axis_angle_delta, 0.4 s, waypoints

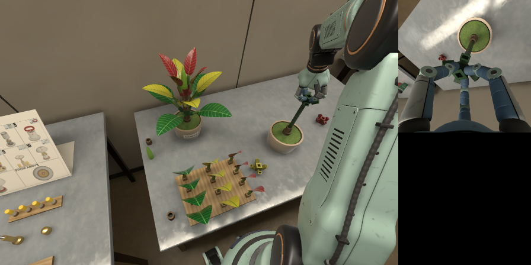R 406 -391 323, 1 -27 -96, 86 49 -13, 17, tips 0 -20 146, 7 3 141, -19 11 146. Base. Head -20 53. Camera 41 184 811, 57 -21 -80, -34 -94 0

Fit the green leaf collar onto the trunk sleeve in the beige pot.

position: 0.0 0.0 -3.4; rotation: -1.00 0.00 0.00 9.3; gripper: 0.3; thumb: 0.0 1.0 -0.4; index: 0.0 0.0 0.0; middle: 1.0 -1.2 -0.6
base: 0.0 0.0 0.0
